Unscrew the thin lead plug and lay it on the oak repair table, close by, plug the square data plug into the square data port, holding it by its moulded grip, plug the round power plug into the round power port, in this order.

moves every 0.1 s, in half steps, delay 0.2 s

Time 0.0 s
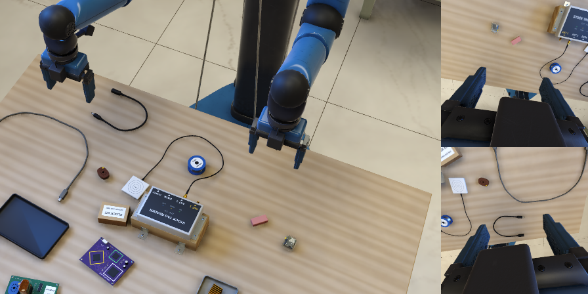C555 R433814510500600500407500538094e474771577 L553801457500600500407500538094e580767528

hold
B502502503
B508508512
B515515523
B520521531
B523524536
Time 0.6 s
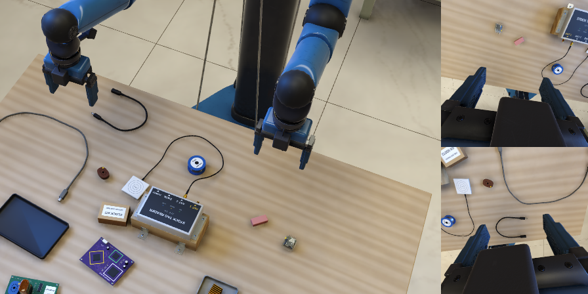C555 R438814503500600499406501534094e477771570 L560800454500600499406501534094e585767524

R507500492 B524525538
B522522535
B517517527
B510510516
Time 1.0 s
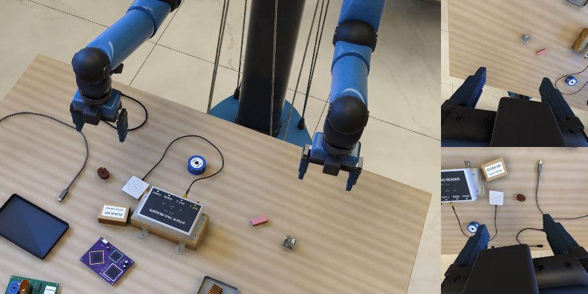C555 R459815474500600501403500523094e489771548 L586802439500600501403500523094e601767515

hold
hold
hold
hold
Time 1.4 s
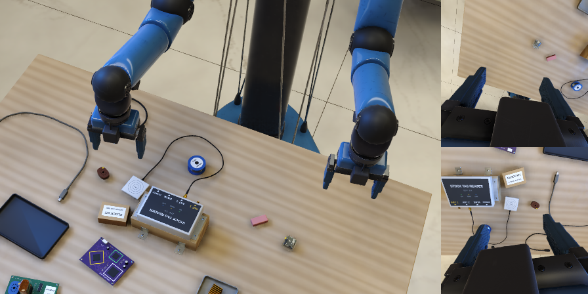C555 R464814470500600500402500521094e493771543 L591801438500600500402500521094e606767513

hold
hold
hold
hold
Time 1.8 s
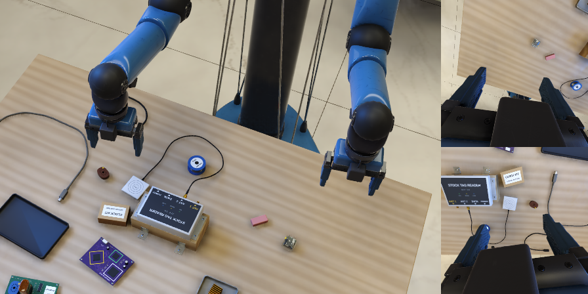C555 R464814469500600500402500521094e493771543 L591801438500600500402500521094e606767513

hold
hold
R528506504486504504489 L490506506494514506500
R559510505472506510477 L482514508491528511500
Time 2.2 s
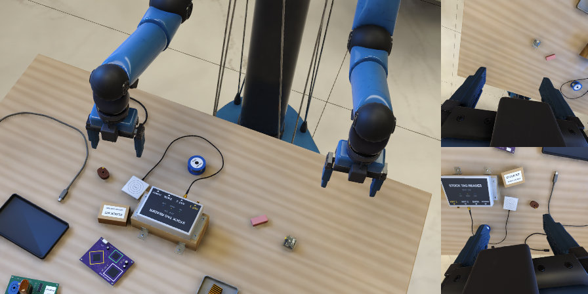C555 R464814470500600500402500521094e493771543 L591801438500600500402500521094e606767513

R571510512466506511500 L480516512490532513500
R570508514467508509466 L479514513488534514500
R568510513467508509500 L478516515488534514500
R565510511467508509480 L476514514489532512500
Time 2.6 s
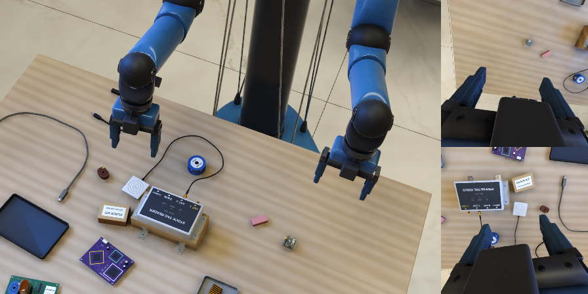C555 R478816471492597478404498526068e503780559 L586804440490599494410494543094e607771519

R565510511467506509500 L474514513489532512500
R566510509467506509489 L475516511489532512500
R566508509467508509500 L477516512488532514500
R567506512466508508489 L479516513490532515500
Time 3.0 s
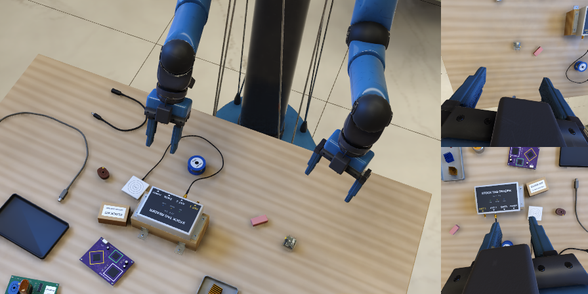C555 R492819474483588455405498532037e510784578 L581808443478597489425491565094e608775525

R566506514466506508500 L479514513490532513500
R561506513470506509500 L476514514489534512500
R537504507482504504500 L473514515488534514500
L476514514490532515500
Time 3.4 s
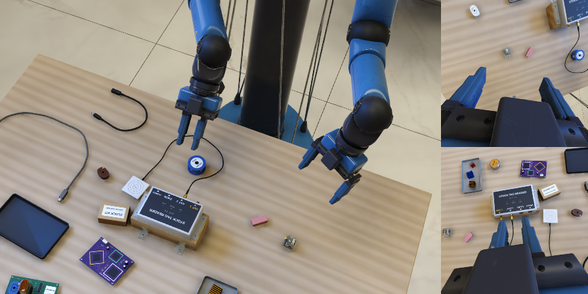C555 R507820476473572436408499538026e510785592 L576811446466593488445490583094e609777529

R498502499500500500500 L476514514490532513500
L476516514489532512500
L478516515489532512500
L478512515489532512500
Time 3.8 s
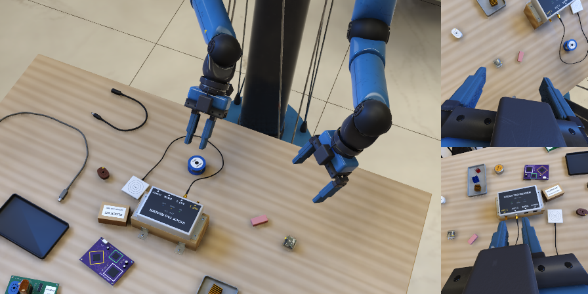C555 R508820476473571435408500539026e509785593 L570815450454588491469493595094e610779532

L477512517488532514500
L480512516490530513500
L488508509493518508500
R501500498
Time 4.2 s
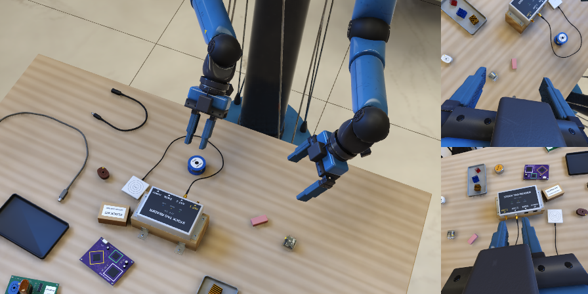C555 R508820477473571435408500538026e509785593 L566817453443582497493499600094e611779534

hold
hold
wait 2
R499504502 L500504500
R500514500e499516502 L500514500e499514497
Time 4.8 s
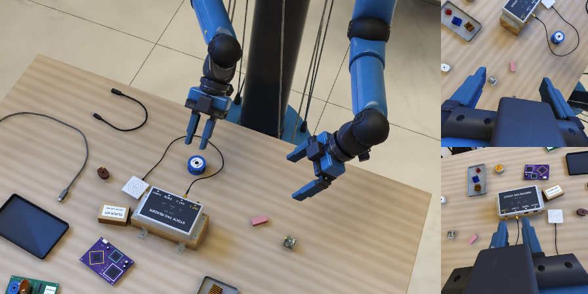C555 R508820476473571435408500538026e509785593 L565818453442582497495501600094e611779534

R500530500e500534500 L500530500e499532497
R500542500e499542502 L500542500e501542498
R500550500e499542502 L500550500e500540500
R500546500e499540502 L500546500e500540500
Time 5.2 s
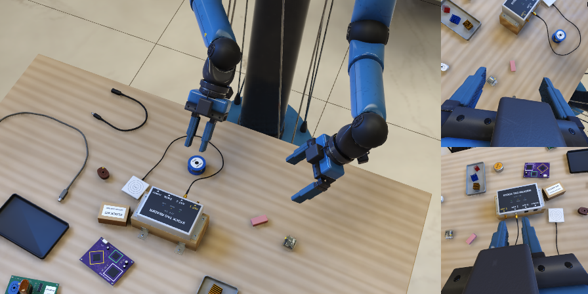C555 R508825476473571435408500538026e509790593 L565823454443582497495501600094e611785534

R500542500e499540502 L499542502e501540498
R500540500e500540500 L499538502e499540497
R499540502e500540500 L501540503e501540498
R499538502e499540502 L502540501e501540498
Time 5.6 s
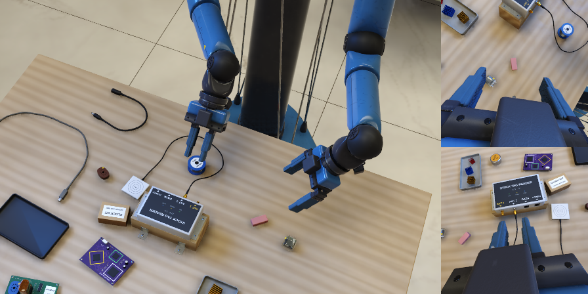C555 R508836476473571435408500538026e509799593 L565833453442582497495501600094e611794534

R500534500e500540500 L500534500e499540497
R500522500e500538500 L500522500e500536496
R500508500
hold
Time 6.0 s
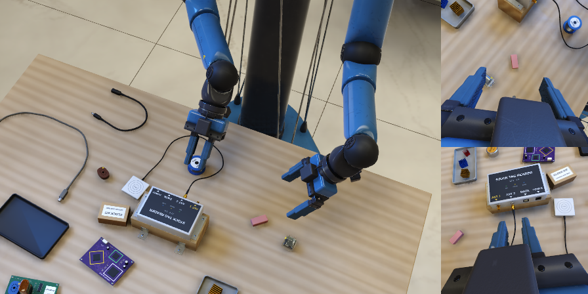C555 R508844476473571435408500538026e509808593 L565841454443582497495500600094e611803534

hold
hold
hold
R498512492493500487497
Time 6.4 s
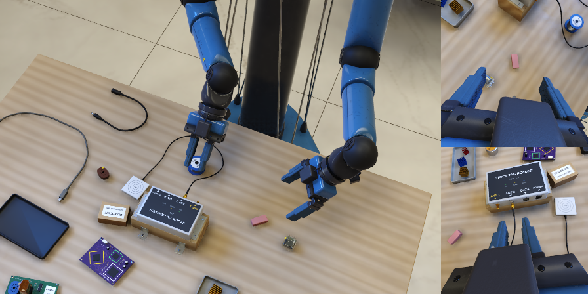C555 R508844476473571435408500538026e509809593 L565842454442582497495501600094e611803534

R494522483488500473495
R490524481488500468500
R490522481488498468500
R491520479485498469500
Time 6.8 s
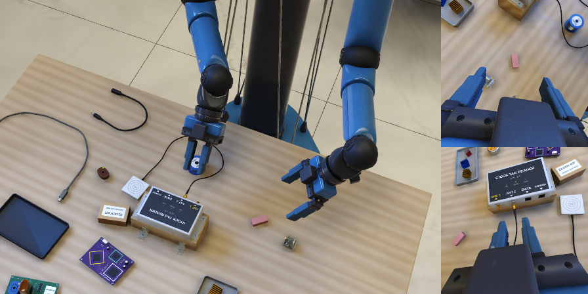C555 R507847474482570431409514538026e510809594 L565842454442582497495501600094e611803534

R493520480487500470496
R493520480489500471500
R493520480490500476500
R494522478493500484500
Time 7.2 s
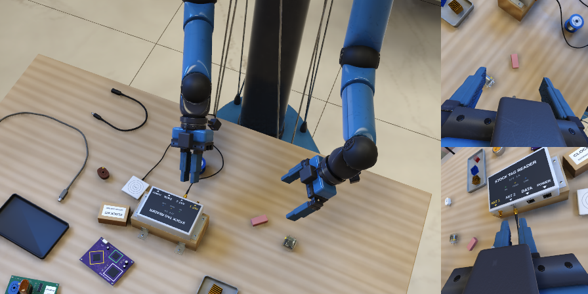C555 R505852469499565424415539535017e511809593 L565842454443582497495501600094e611803534

R497522476496500491500
R501516478
R503512486
R502506492 L500500500
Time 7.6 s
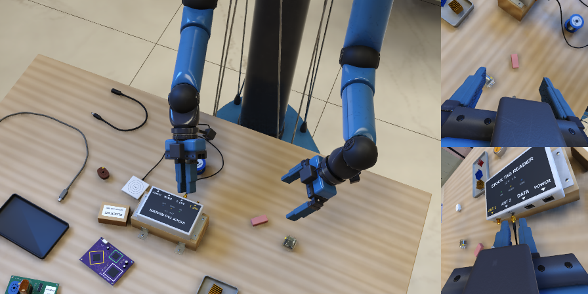C555 R504857464505561421420550533017e510809588 L565842454443582497495501600094e611803534

hold
hold
R499500502500500500483
hold
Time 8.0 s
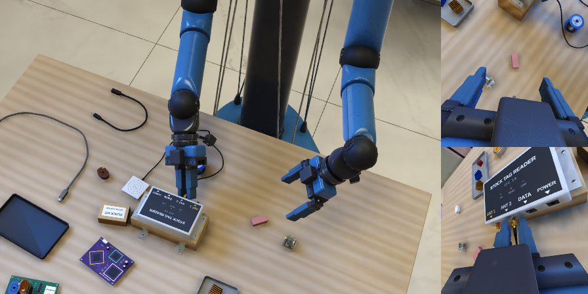C555 R505858462505561421420550533017e510809587 L565842454442582497495501600094e611803534

hold
hold
hold
hold
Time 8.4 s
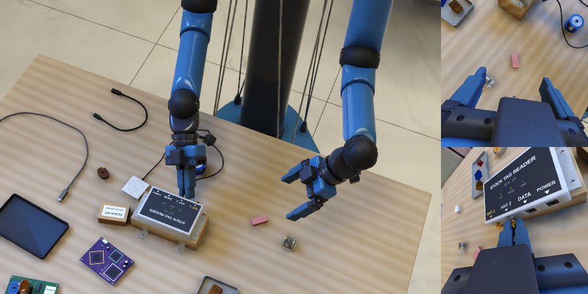C555 R505858462505561421420550533007e510809587 L565842454442582497495501600094e611803534

R499500502504500509500
R499502502509500521500
R499502502514500533500
R499502502518500542500
R496502503519498547500
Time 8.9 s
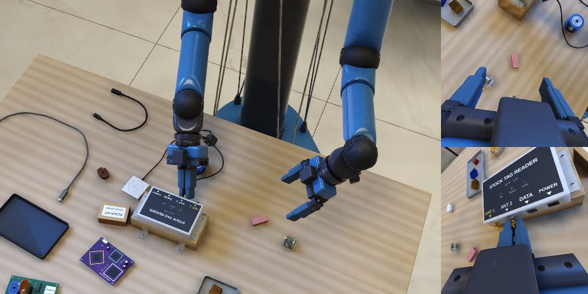C555 R504858463495566425414535536007e510809586 L565842454442582497495501600094e611803534

R496502503521498548500
R496502503521498548500
R496502503519498547500
R496502503519498547500
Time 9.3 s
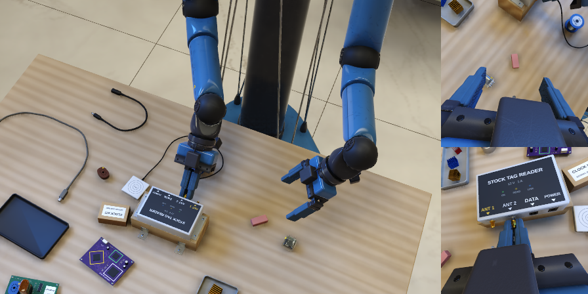C555 R503858463469570436408495539007e511808580 L565842453442582497495501600094e611803534

R496500503520498546500
R496500503520500546500
R496500503520500546500
R496500503522500547500
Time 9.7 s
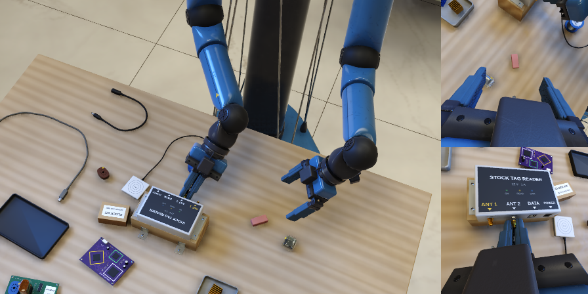C555 R502858463445563446417457535007e515807571 L565842453443582497495501600094e611803534

R496500503522500547500
R496498503520498546500
R499498502520498543500
R499498502516500534500
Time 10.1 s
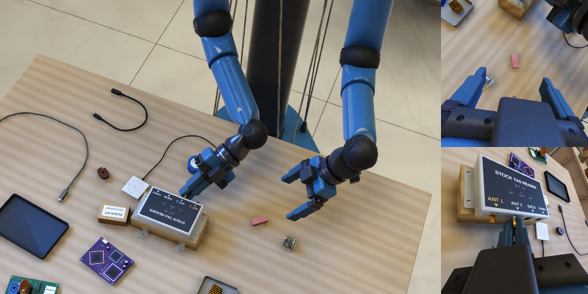C555 R502857464424547455439425526007e520804561 L565842454443582497495501600094e611803534

R499500502509500521500
R500500500504500509500
hold
hold
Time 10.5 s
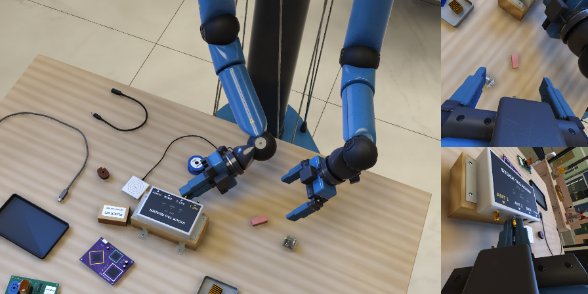C555 R501857464416535458454413520007e524802555 L565842454442582497495501600094e611803534

R500500500501500498510
R500500500501500498508
hold
hold
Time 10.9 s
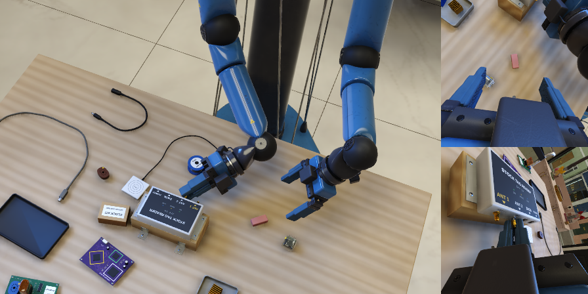C555 R501857464416536458454414519007e523802555 L565842454443582497495501600094e611803534

R500500500499500497500
R502502501493500480500
R502504501482500458500
R502506501472500434500
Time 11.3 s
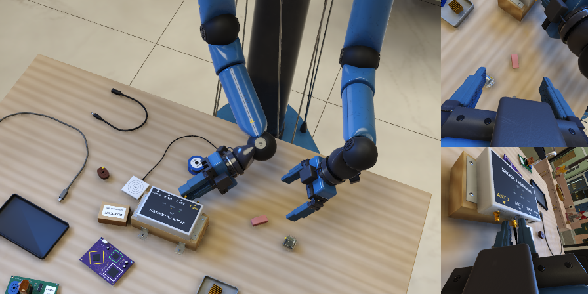C555 R502858464419540457448417521015e522803557 L565842453442582497495501600094e611803534

R504504497466500417500
R506502497462500408500
R508502498459498404500
R508500498463498413500
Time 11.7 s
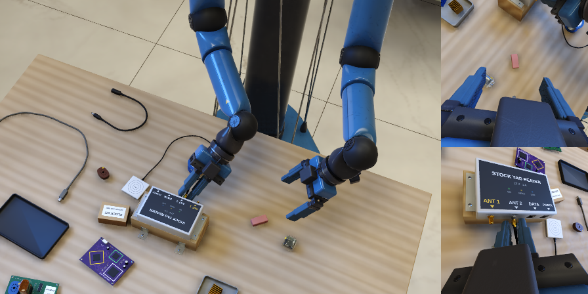C555 R503859463452567444413468536015e514808573 L565842454442582497495501600094e611803534

R506498497470500426500
R506498497474500435500
R506498497476500441500
R505498498477500446500
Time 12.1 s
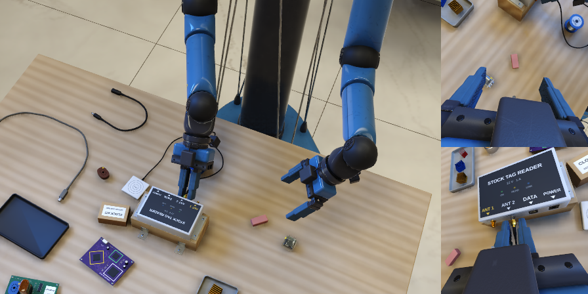C555 R504859463493567426412531536015e510809585 L565842454442582497495501600094e611803534

R504498500479500452500
R504498500481500453500
R504496500481500453500
R503494499481500455500
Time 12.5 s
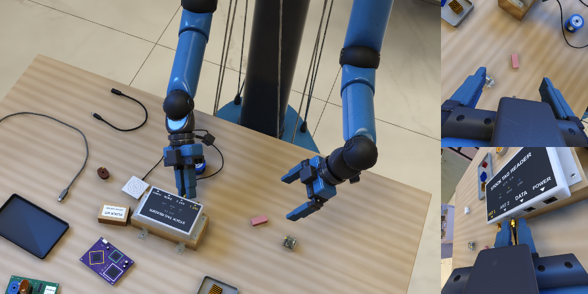C555 R505858463517552416432567528015e510809588 L565842454442582497495501600094e611803534

R503496499483500461491
R501496498489500475500
hold
hold
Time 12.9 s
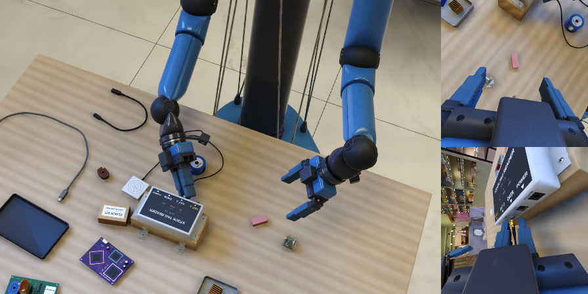C555 R505857462528536411453586519015e510809586 L565842454443582497495501600094e611803534

hold
hold
hold
hold
hold
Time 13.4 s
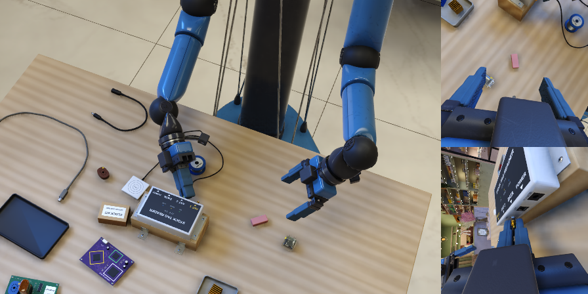C555 R505857462529535411453586519008e510809586 L565842454442582497495501600094e611803534

hold
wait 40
R502500501502500501500
R502502501507500516500
R501504503514498533500
